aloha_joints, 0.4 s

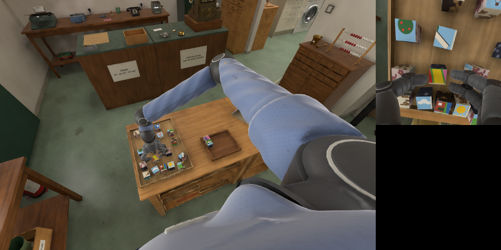R joints 76 26 -115 99 -61 -17 -109, 647 -78 52, 0 0 -100, 1 -100 0, 44, tips 0 -34 159, 15 33 160, -15 33 161. Torso joints 908. Base. Head -28 50. Camera 126 -41 959, 56 -30 -77, -47 -88 0
[1.332, 0.448, -2.000, 1.726, -1.069, -0.294, -1.905, 0.29, 0.000, -0.034, 0.159, 0.015, 0.033, 0.160, -0.015, 0.033, 0.161, 0.908, 0.000, 0.000, 0.000, -0.488, 0.874]

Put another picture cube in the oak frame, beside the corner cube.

[1.320, 0.445, -2.004, 1.714, -1.056, -0.302, -1.915, 0.29, 0.000, -0.034, 0.159, 0.015, 0.033, 0.160, -0.015, 0.033, 0.160, 0.908, 0.000, 0.000, 0.000, -0.487, 0.874]
